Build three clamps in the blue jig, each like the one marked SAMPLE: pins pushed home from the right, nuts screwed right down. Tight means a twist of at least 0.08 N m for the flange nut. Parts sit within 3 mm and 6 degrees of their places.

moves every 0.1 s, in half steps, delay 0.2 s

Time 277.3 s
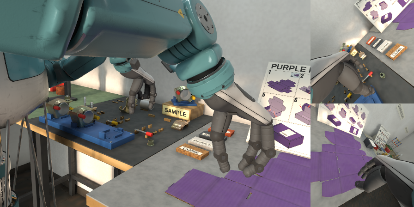C515 R534548342500600500600500508017t515531624i521562626m504563625e464492283 L494555445500600499435500424042t515493625i515415625m506457574e419534461

L501510608502490501500t500491500i500507500e478488554
L503510608500490500500t500491500i500505500e481486551
L503510608500490500500t500500499i500503500e481486549
L503508608501490498500t501497499i501508499m500500498e484484547
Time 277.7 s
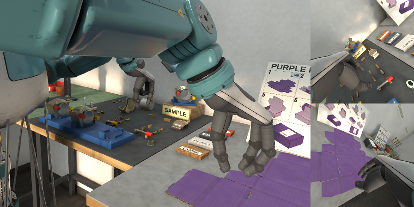C515 R534548342500600500600500508017t515531624i521562626m504563625e464492283 L494557465500600500440500420025t515483625i515428626m506457574e414532473

L501508608502490499500t500497500i500502500m500499500
L501510608502490501500m500500501
L501510608500490500500t500497500m500500501
L503510608500490500500t500498499i500503499
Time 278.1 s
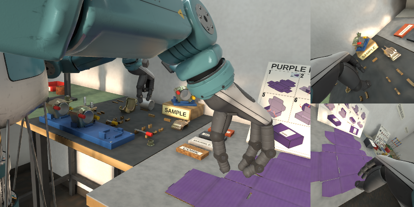C515 R534549342500600500600500508017t515531624i521562626m504563625e464492283 L494559491500600500447500415016t515477624i516435625m506456573e411529483

L503510608500490500500t500499500i499500500
L503510608502490499500e505476538
L501510608502490499500
L501508608500490500500
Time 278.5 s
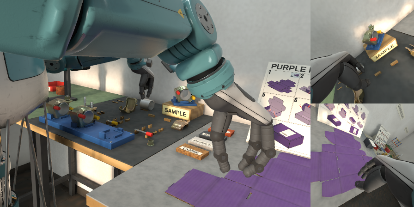C515 R534548342500600500600500508017t515531624i521562626m504563625e464492283 L495562514500600499453499412013t515474624i516434625m506456574e410525490

L501508608500490500500
L501510608502490501500
L501510608502492501500
L503516600501492498500
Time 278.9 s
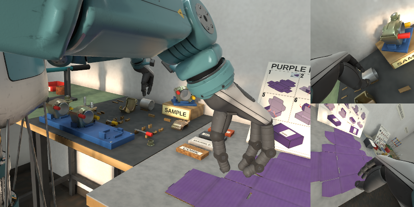C515 R534548342500600500600500508017t515531624i521562626m504563625e464492283 L495564537500600499459499409014t515474624i515433626m506456574e413520498

L502526589501492498500
L501536560502494501500
L500544525502498501500
L501534502
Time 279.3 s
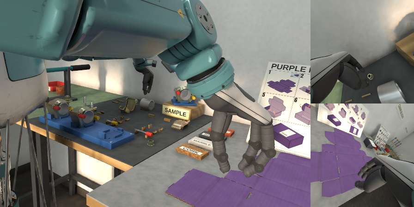C515 R534548342500600500600500508017t515531624i521562626m504563625e464492283 L495567558500600499465499406014t515474624i515433626m506456574e421514502

hold
L501502498
hold
hold
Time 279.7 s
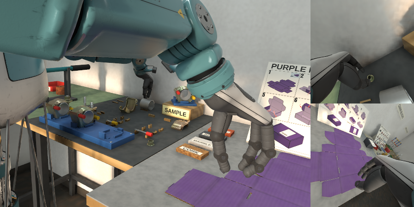C515 R534548342500600500600500508017t515531624i521562626m504563625e464492283 L495574561500600500466500406014t515474624i515433626m506456574e424514502

hold
hold
hold
L498500501
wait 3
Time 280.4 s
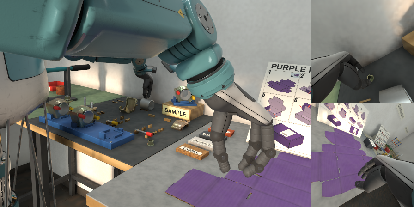C515 R534548342500600500600500508017t515531624i521562626m504563625e464492283 L495574561500600500466500406014t515474624i515433626m506456574e424514501

L502518501500498500500
L502534501
L502536499500498500500
L502528499
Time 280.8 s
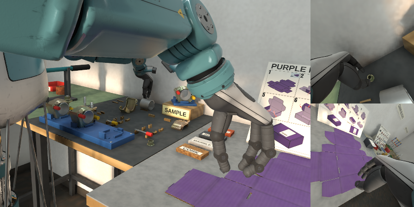C515 R534548342500600500600500508017t515531624i521562626m504563625e464492283 L495575562500600500467500406014t515474624i515433626m506456574e425514501

L500518500
hold
hold
Lt500497500i500503500
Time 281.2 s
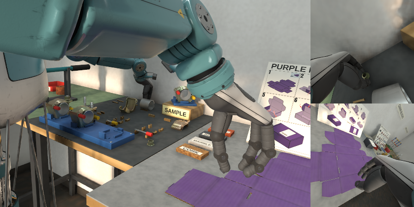C515 R534548342500600500600500508017t515531624i521562626m504563625e464492283 L495581561500600500468500405014t515474624i515433626m506456574e428515500

Lt500495500i501505500
Li501506500
Lt500496500i501506500
Lt500496500i500506500
Lt499496500i500506500
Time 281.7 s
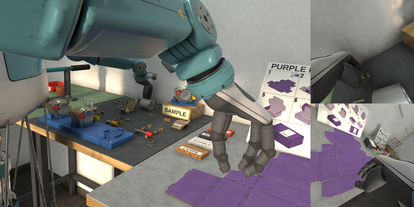C515 R534548342500600500600500508017t515531624i521562626m504563625e464492283 L495581562500600500468500405010t515471624i515436626m506456574e428515500

Lt500498499i500505498
Lt501492497i502510496m500500498
Lt502486495i503515494m500500497
Lt502484495i503515495m500500497
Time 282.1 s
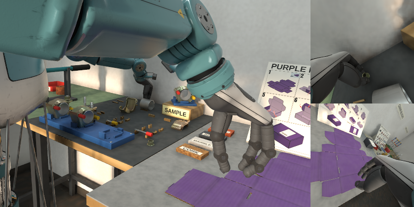C515 R534548342500600500600500508017t515531624i521562626m504563625e464492283 L495581562500600500468500405005t515469625i515440626m506456574e428515500

L501496498m500500497
R501500496 L502476501m500500497
R502498492 L501448498m500500497
R500498492 L498426483m500500497
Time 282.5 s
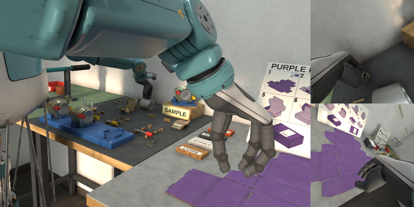C515 R534548342500600500600500508017t515531624i521562626m504563625e464492283 L495581561500600500468500405004t515468624i517441625m506456571e427515500

L497422462
L499438434m500500497e463510501
L498460411
R500500500498500499500 L497472398m500500497
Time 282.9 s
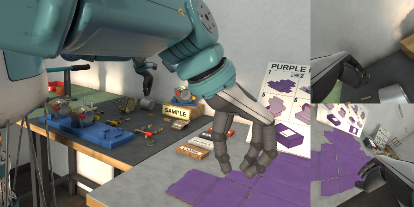C515 R535548341500600500600500508017t515531624i521562626m504563625e463492282 L495568558500600500467500405004t515468624i517441626m506456567e421515501

L498474396
L498476396
L496476396m500499498
L496476396
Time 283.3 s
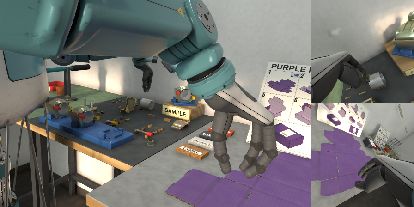C515 R535548341500600500600500508017t515531624i521562626m504563625e463492282 L495560538500600500467501405004t515468624i517441626m506456564e415520497

L498476396e506518470
L498476396e511516472
L498476396
L499476401
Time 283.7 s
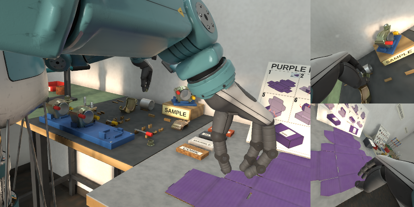C515 R535548341500600500600500508017t515531624i521562626m504563625e463492282 L494555519500600500468500405004t515468624i517441626m506455563e414525491

L499476409t503485495
L498482427
L499488448
L501494473
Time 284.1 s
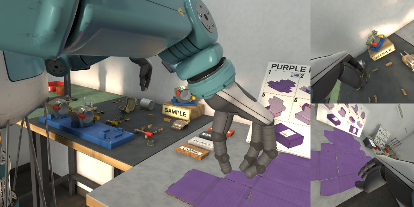C515 R535548341500600500600500508017t515531624i521562626m504563625e463492282 L493549495500600500468500405004t515468624i517441626m506455562e418528483

hold
hold
hold
hold
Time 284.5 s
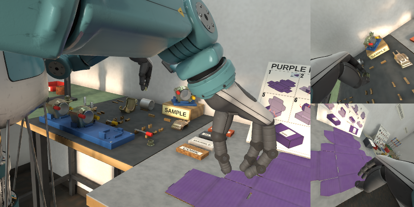C515 R535548341500600500600500508017t515531624i521562626m504563625e463492282 L493548488500600500468500405004t516467624i517441626m506455562e420529480

B499500504
B497498513
L498500499 B494496527
B491494541
B489492553
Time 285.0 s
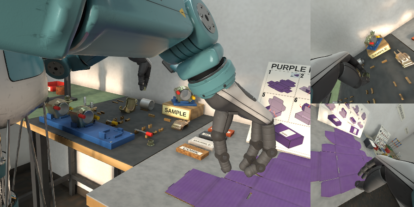C515 R535548342500600500600500509017t515531624i521562626m504563625e465492283 L492548489500600500468500405004t516467624i517441626m506455562e418529480

B488490561
B486489567
B485489570
B486489571
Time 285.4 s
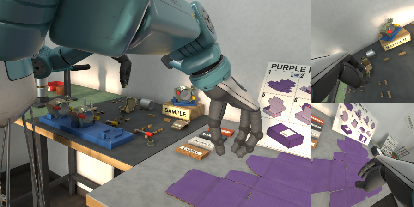C515 R537548360500600500597500525017t515531624i521562626m504563625e477492291 L470548498500600500484500401004t516467624i517441626m506455562e400529478

B487490568
B488491561
B489492552
R500500500 B491494541
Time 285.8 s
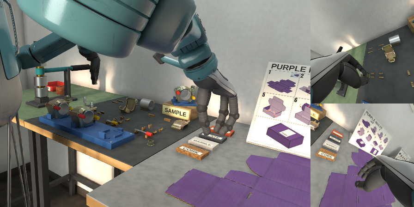C515 R534548385500600500589500546017t515531624i521562626m504563625e491492304 L440548505500600500506500400004t516467624i517441626m506455562e375529470

B494496528
B497498514
hold
hold
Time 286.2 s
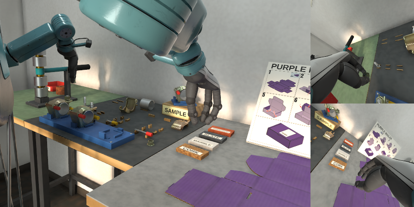C515 R530548399500600500583500556017t515531624i521562626m504563625e498492314 L422548506500600500518500402004t516467624i517441626m506455562e361529463

hold
hold
L503500497
L518504478500506500500
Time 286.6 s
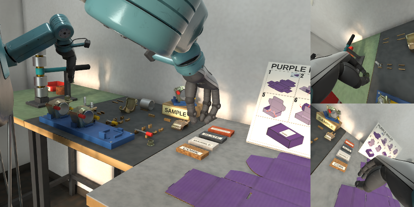C515 R530548400500600500582500557017t515531624i521562626m504563625e498492314 L420548506500600500520500402004t516467624i517441626m506455562e361529462

L536508458500514500500
L551510437500520500500
L564512421500524500500
L570514415500528500500
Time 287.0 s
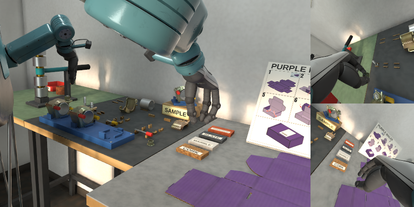C515 R530548400500600500582500557017t515531624i521562626m504563625e498492314 L424549502500600500515500401004t516467624i517441626m506455562e362530461

L570514415500528500500e535506476
L567514416498526499500e537504478
L563514423498524499500t503486496i501515494
L546516444500518500500
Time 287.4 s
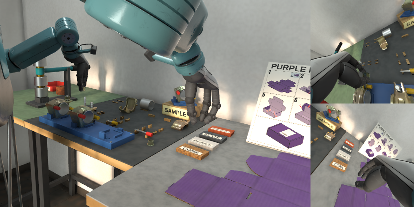C515 R530548400500600500582500557017t515531624i521562626m504563625e498492314 L438552485500600500496500400004t516467624i517441626m506455562e369532455

L527520466500512500500
L512514485
hold
hold
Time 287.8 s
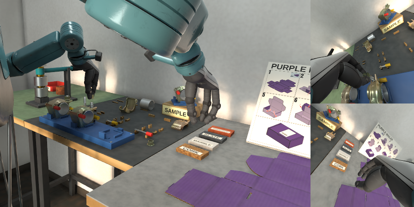C515 R530548400500600500582500557017t515531624i521562626m504563625e498492314 L448555472499600500482500402004t518468624i516442625m506455562e375532451

L500500500
Lt500485495i502514495
hold
hold
L499504502501500498500
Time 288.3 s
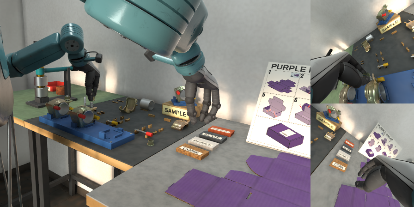C515 R530548400500600500582500557017t515531624i521562626m504563625e498492314 L448556472500600500482500402004t518468624i516442625m506455562e375533450

L499510504
L499514504
L499512502
L500512500
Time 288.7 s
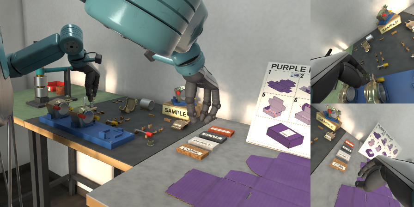C515 R530548400500600500582500557017t515531624i521562626m504563625e498492314 L448557472500600500482500402004t517468624i516441625m506455562e374533450

L500510500500502500500
L500506500500516500500
L500502500500532500500t499485495
L500500500500552500500
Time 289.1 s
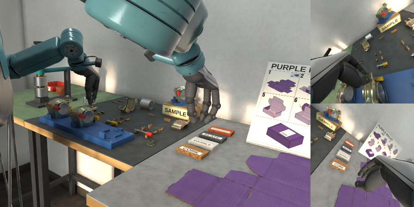C515 R530548400500600500582500557017t515531624i521562626m504563625e498492314 L448559472500600500481500402004t517468624i516441625m506455562e373533450

L500500500500570500500e443482562
L502500501500592500500
L502500501498606499500
L502500499498614499500
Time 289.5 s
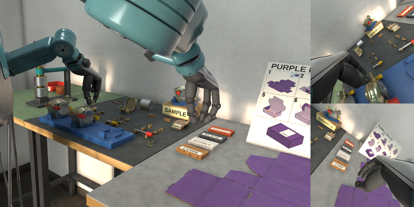C515 R530548400500600500582500557017t515531624i521562626m504563625e498492314 L448560472500600500448500414004t517468624i516441625m506455562e365531458

L502500499498614499500
L501500498498612499500
L500500500499610498500
L500500500499610498500
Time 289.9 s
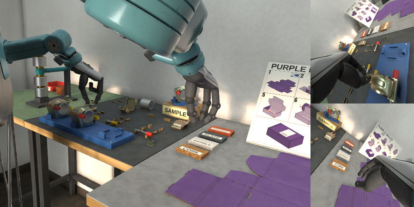C515 R530548400500600500582500557017t515531624i521562626m504563625e498492314 L449560472500600500405500468004t516468624i516441625m506455562e354519478

L502500501500608500500
L502500501500610500500
L501500498500614500500
L501500498500616500500
